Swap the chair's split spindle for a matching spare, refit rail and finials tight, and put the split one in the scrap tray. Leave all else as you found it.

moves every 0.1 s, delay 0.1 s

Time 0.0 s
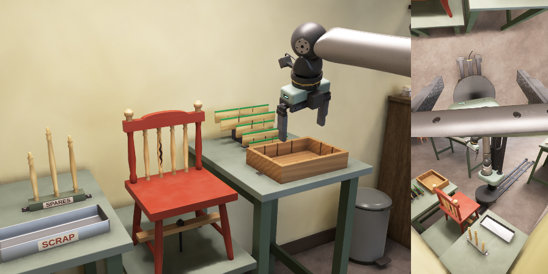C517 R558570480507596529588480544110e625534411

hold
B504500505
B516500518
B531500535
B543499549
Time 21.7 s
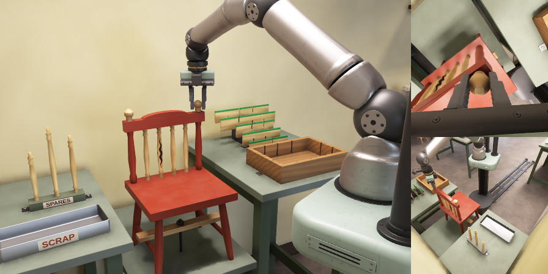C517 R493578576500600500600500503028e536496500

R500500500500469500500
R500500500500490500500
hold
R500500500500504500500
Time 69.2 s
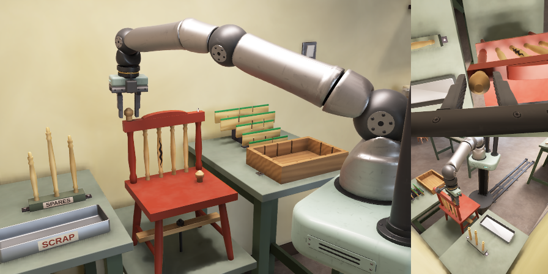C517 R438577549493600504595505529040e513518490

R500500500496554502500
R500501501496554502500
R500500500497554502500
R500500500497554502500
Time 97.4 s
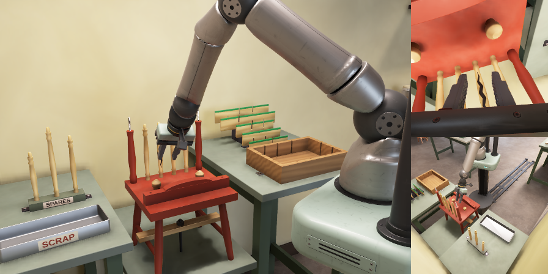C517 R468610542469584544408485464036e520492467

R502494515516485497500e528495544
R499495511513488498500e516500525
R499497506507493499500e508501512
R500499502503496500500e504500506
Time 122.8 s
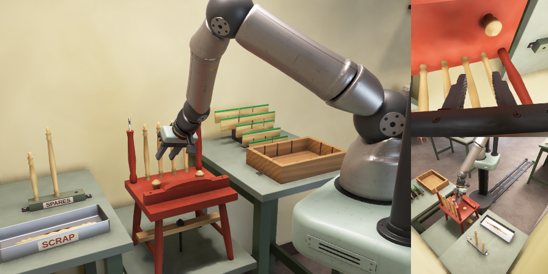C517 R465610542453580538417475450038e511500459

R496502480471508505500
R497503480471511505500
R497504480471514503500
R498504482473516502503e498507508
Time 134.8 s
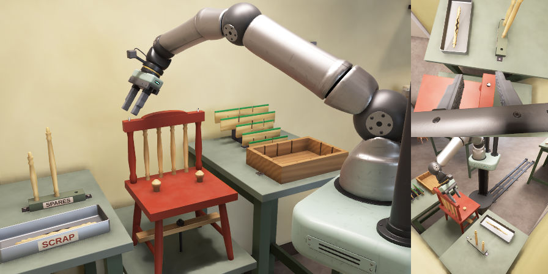C517 R439572544452581468437493577047e521505491

R517501487512473499500e498493488
R517502488512474499500
R517501489512474499503
R517501489512474499500
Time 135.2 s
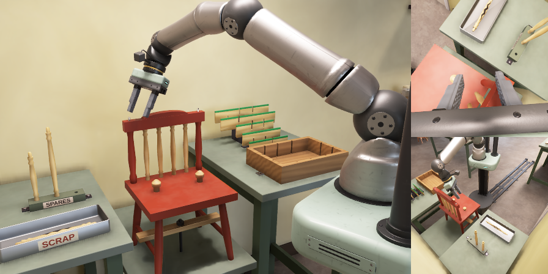C517 R448573537468589467410481538047e521501487

R516503489512473499500
R515507490512473499500
R514512492512474500500
R512522494512474500500
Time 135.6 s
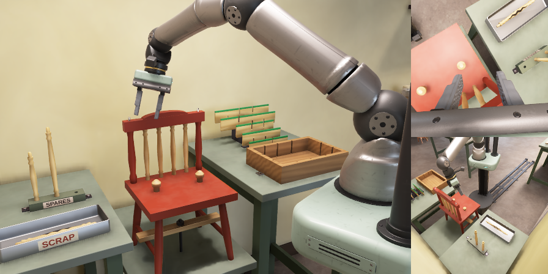C517 R455574533481595474402479495050e522496480

R509532496512474499500
R506542498511475499500
R503548500511476499500e487513494
R501550502511478499500e485517495
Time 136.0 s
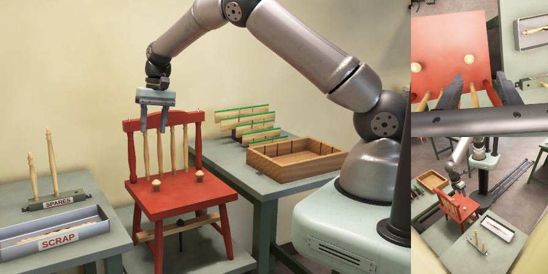C517 R459585531489598484410483459050e520495476

R501550502510479499500e486518497
R501546501509480500500
R500540501508482500500
R500529501506487500500
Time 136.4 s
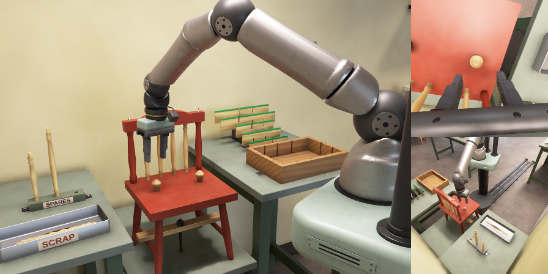C517 R460610531494600498433494426050e514503475

R500518501504493500500
R500507500502497500500
hold
hold
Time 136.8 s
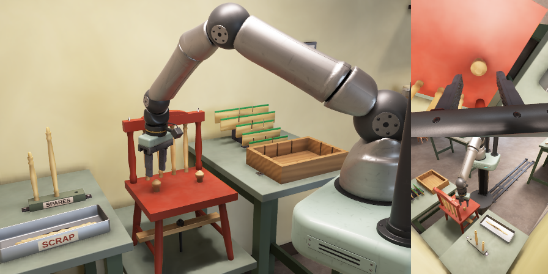C517 R460619531494600504443500418050e512506475

hold
R500504501
R500509501500500501497
R499515501500500501497
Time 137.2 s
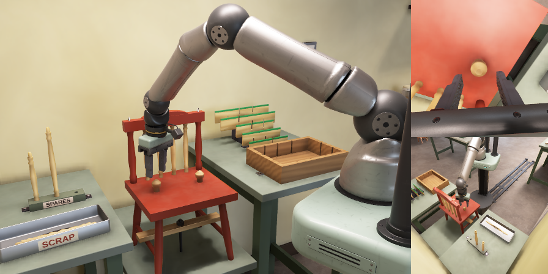C517 R460620532494600504443500418049e512507475

R499519501
R499522500
R500521500500500500497
R500515500
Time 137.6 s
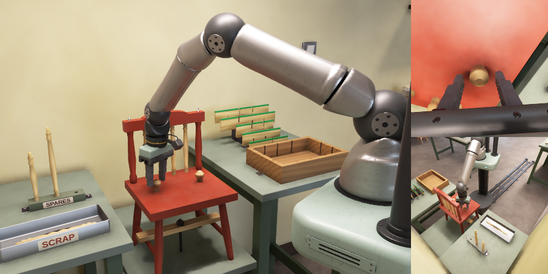C517 R459628532493600504443499418044e510511478

R500510500
R500505500
hold
hold
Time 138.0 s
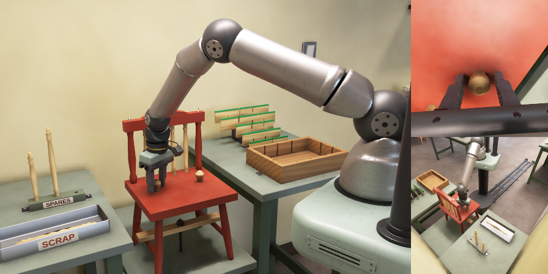C517 R459632532493600504443499418044e509515479

R500500500500500500479
hold
hold
hold
hold
R500500500500500500493
R500500500500500500504
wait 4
R500494500
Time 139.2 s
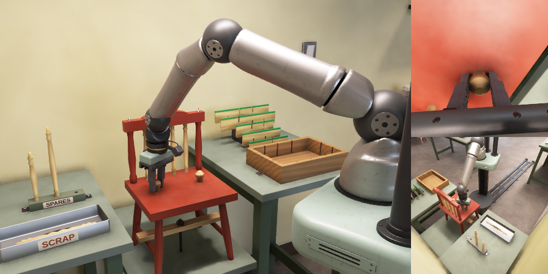C517 R459632532493600504443499418028e509515479

R500486500
R500474500
R500463501
R500454501e509476489
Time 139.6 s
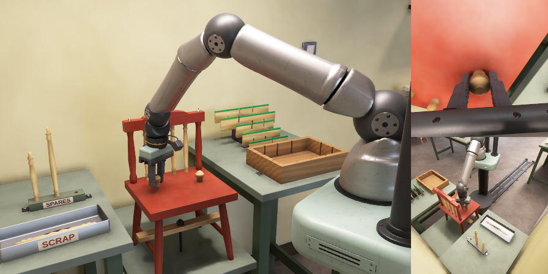C517 R459626532493600504443499418028e511510477

R500451500
R500450499
R501449500
R500449501
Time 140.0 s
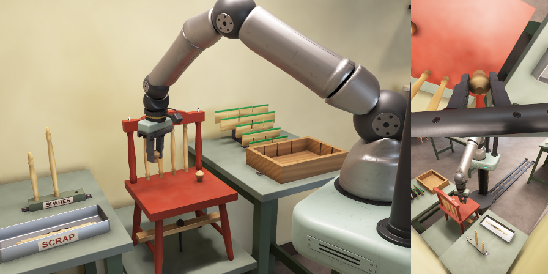C517 R459605532493600504443499418028e516499473

R498450501
R493452506
R486455511
R476466519
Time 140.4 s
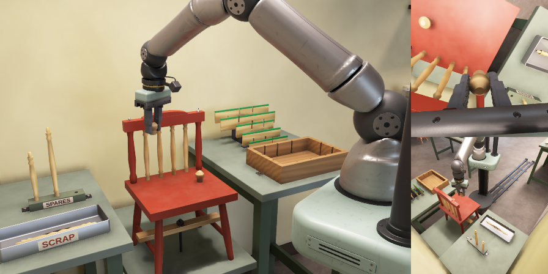C517 R458582533493600504443499418028e521491471

R468476524
R466488526
R468496524
R475500519
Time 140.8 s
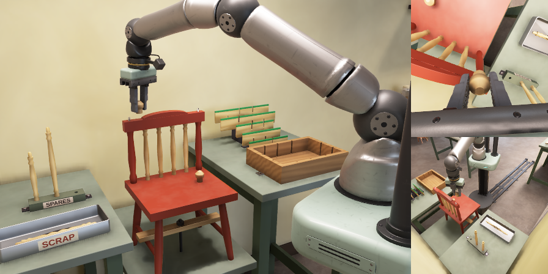C517 R446570543494600504443500418028e517503481

R484501512
R493500505
hold
R499500500
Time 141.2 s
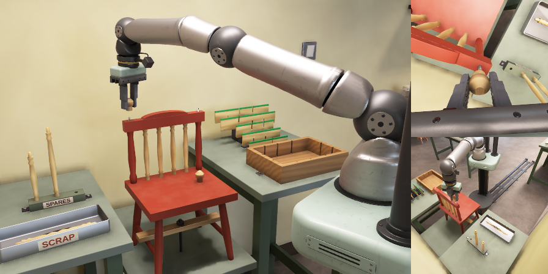C517 R439570549494600504443499418028e514519491

hold
hold
hold
hold
hold
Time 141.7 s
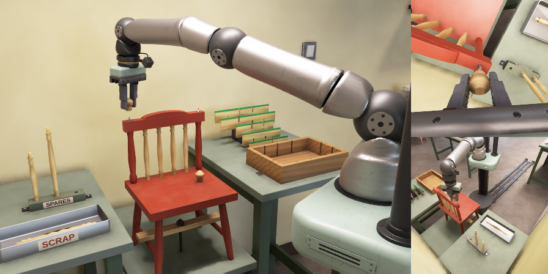C517 R439570549493600504443499418028e514520491

R500501501
hold
hold
hold
R500505499
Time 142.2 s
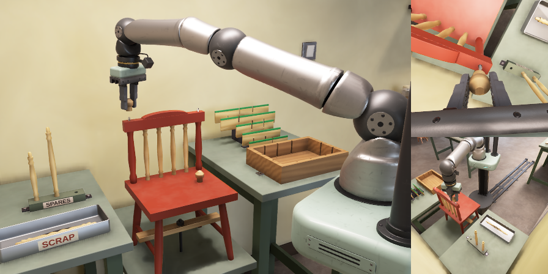C517 R439570549493600504443499418028e514520492

R500509498
R499510499
R499509500
R500509500
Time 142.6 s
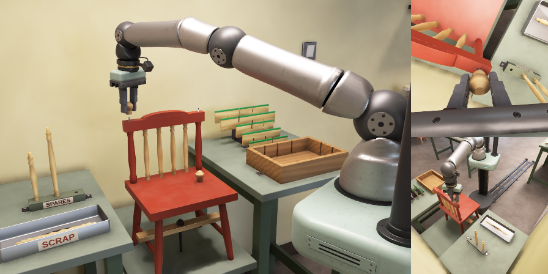C517 R438573548493600504443499418028e513519490

R500508499
R500507500
R500506501
R500503500
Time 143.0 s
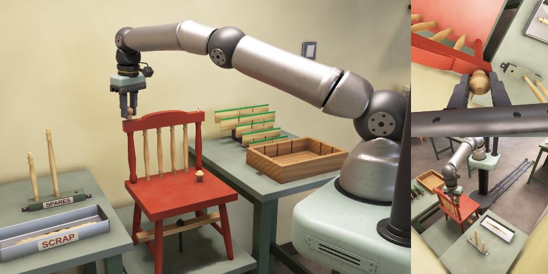C517 R438577548493600504443499418028e513519490

hold
R500502500
hold
R500502500500504500500
R500502500498523501500
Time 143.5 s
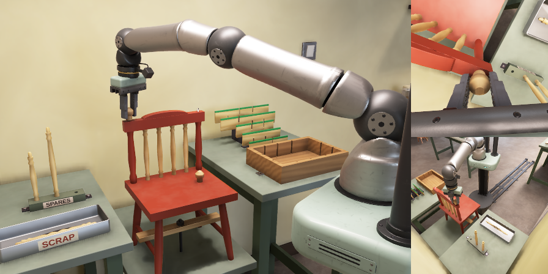C517 R438577548493600504443499418028e513519490

R500502500497544501500
R500502500496553502500
R500502500495554504500
R500502500495555504500e498502496
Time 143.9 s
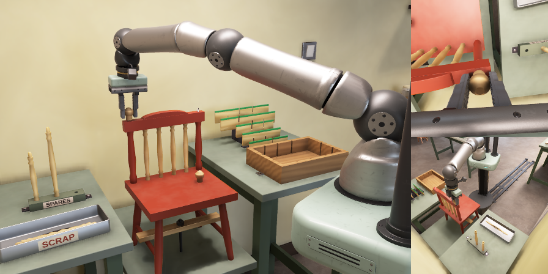C517 R438578549495600505409498459029e512520489

R500502500495555504500
R500502500496555504500
R500502500496555504500
R500502500496555504500
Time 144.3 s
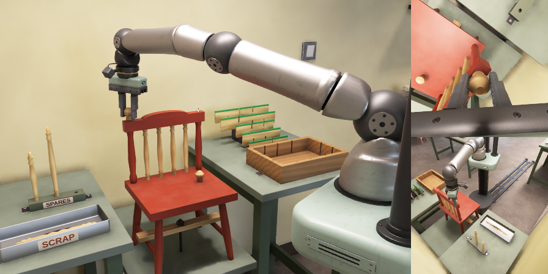C517 R438578548495600504413493549029e511522488

R501502500496555504500
R501502500496556503500
R501502500496556502500
R501502500495555502500
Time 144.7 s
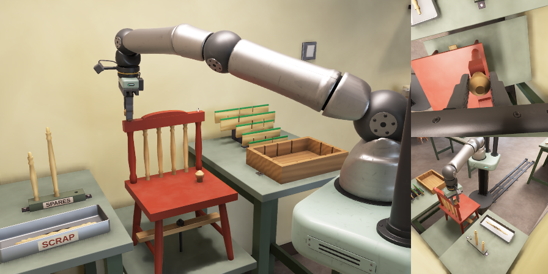C517 R438578549493600505479494598029e510521486

R501502499495551502511
R501502499496532501500
R501501499497511501500
hold
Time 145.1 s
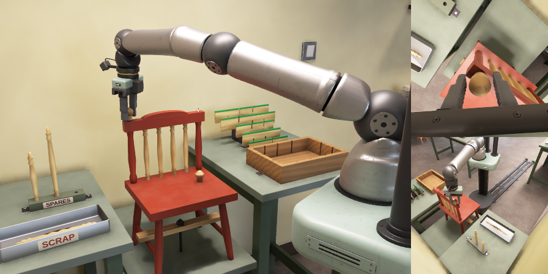C517 R438578549494600505537498593040e510522486

R500500500500496500500
R500500500501477499500
R500500500503456498500
R500499500504447498500e500500500
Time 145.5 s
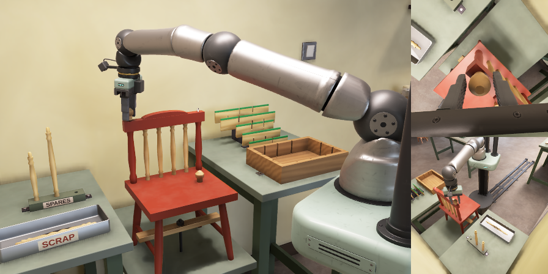C517 R438578549493600504514497599040e510522486

R500500499504446498500
R500500500503446498500
R500499500503446498500
R500500501504446498500
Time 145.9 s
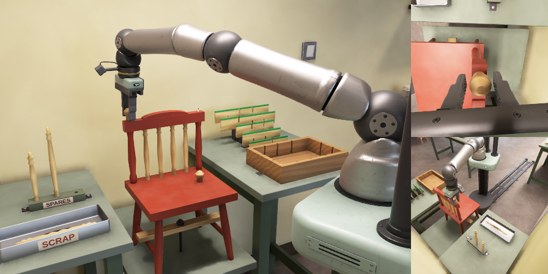C517 R438578549493600504436493577040e510522487

R500500500504445498500
R500500500504445498500
R500500500504446498500
R500500499503446498500
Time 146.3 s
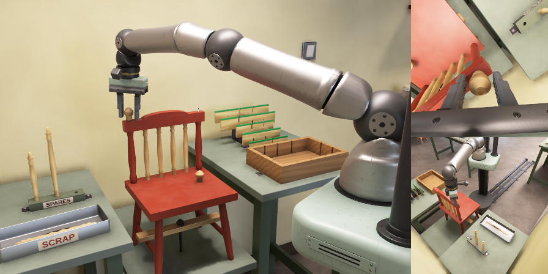C517 R438578549493600504400493504040e511520488

R500500500503446498500
R500500501504446498500e500500500
R500500500504446498500
R500500499504446498500
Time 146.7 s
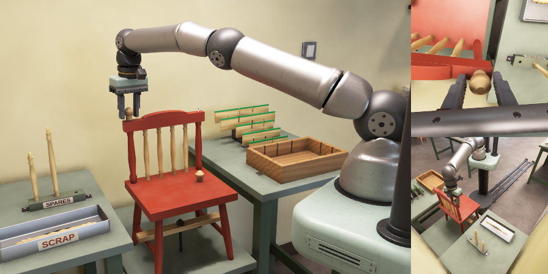C517 R438578549493600504430498429040e512520489

R500500500504446498500
R500500500504446498500
R500500500504446498500
R500499501504446498500
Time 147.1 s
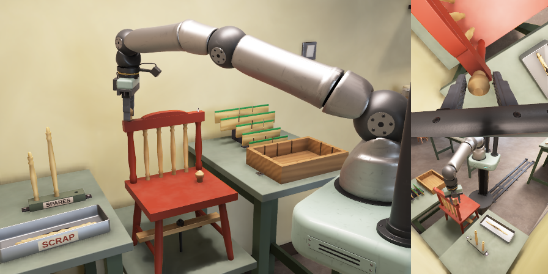C517 R438578548493600504505504400040e513519490

R500499500504446498500
R500500500504446498500
R500500500504445498500
R500500500504446498500
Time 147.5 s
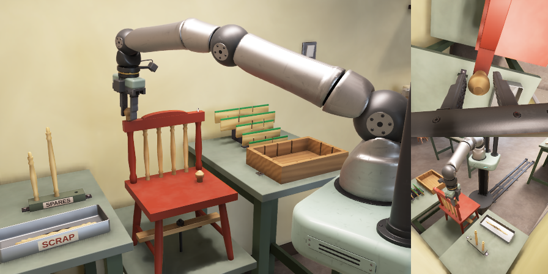C517 R438578549493600504577508437040e514518491

R500500500504446498500
R500500500504446498500
R500500501504446498500e498502501
R500500500504446498500
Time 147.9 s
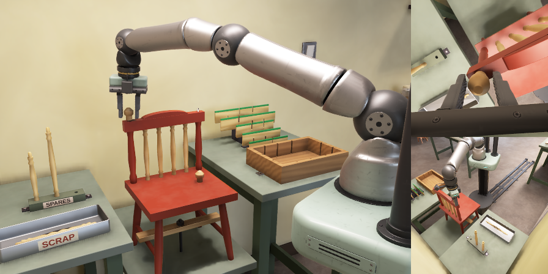C517 R438578549493600504599506515040e516518493

R500500499503449498500
R500500500502469498500
R500500500501490499500
R499500499
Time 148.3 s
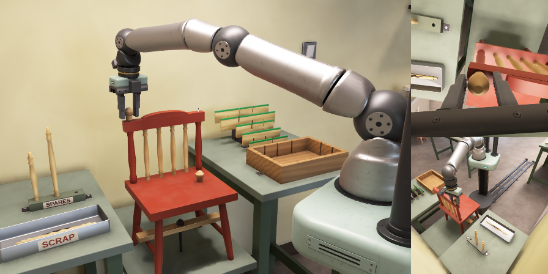C517 R438578549494600504574502568040e516519494

R500500500500500501484
hold
R500500500
hold
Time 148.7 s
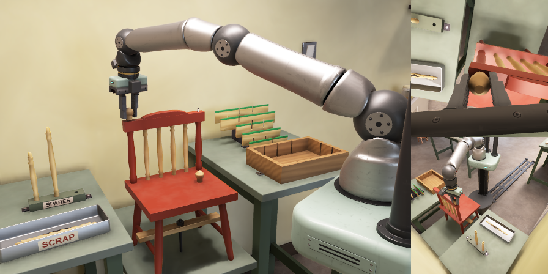C517 R438578549493600504573502568029e516518493

R500500500500500500493
R500500500500500500504
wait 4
R500500500498523501500
R500500500497546502500
R500500500496554503500
R500500500495554504500
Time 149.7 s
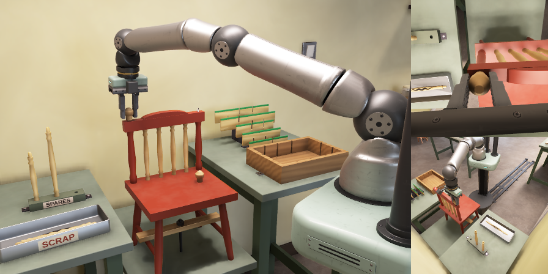C517 R438578549495600505592503539029e515518492

R500500500495554504500
R500500500496554504500
R500500500496555504500
R500500500496555504500
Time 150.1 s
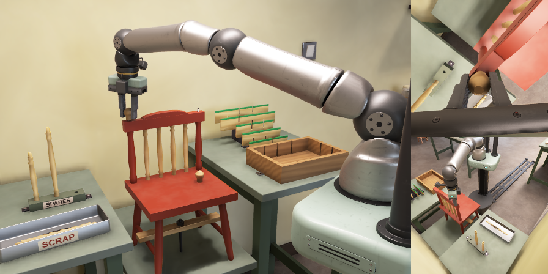C517 R438578549495600504591506459029e514520492

R500500500496554504500
R500500500496554503500
R501500500496555503500
R501500500496554503500
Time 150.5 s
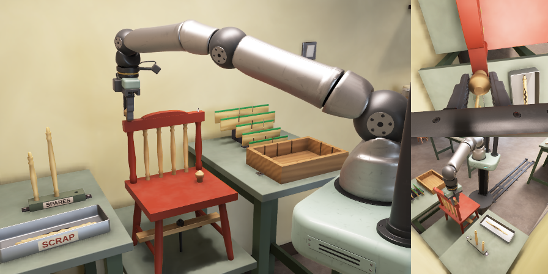C517 R438578549494600504540506408029e513520491

R501500499495554502500
R501500499494555503500
R500500499494554503500
R500500499494554503500e498506499
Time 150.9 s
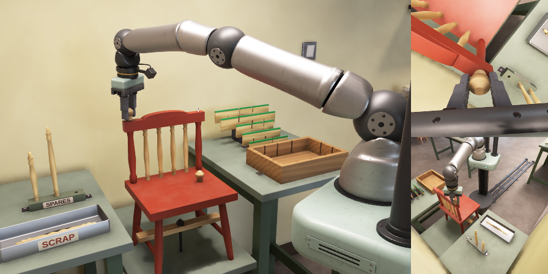C517 R438578549494600506449502414029e513519489

R500500499494554504500
R500500499495554504500
R500500499495555505500
R500499499495555505500
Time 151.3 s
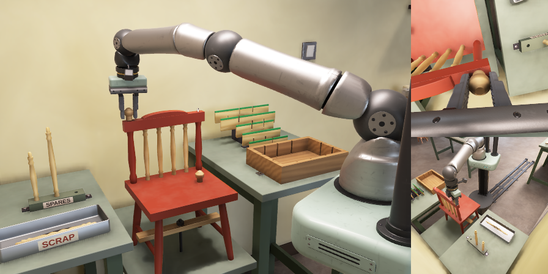C517 R438578549495600505402497479029e511522488

R500499499496554504500
R500499500496554504500
R500499500496554504500
R500499500497554504500
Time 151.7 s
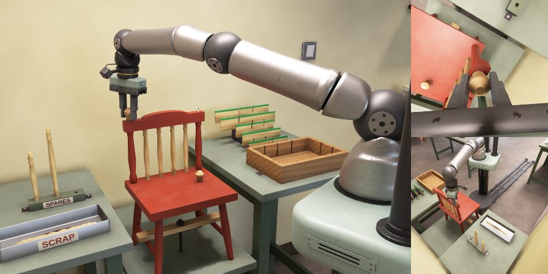C517 R438578549495600504419494559029e511522488

R500499500497555503500
R500499499496555503500
R500499499496554503500e497503497
R500499499495550503511
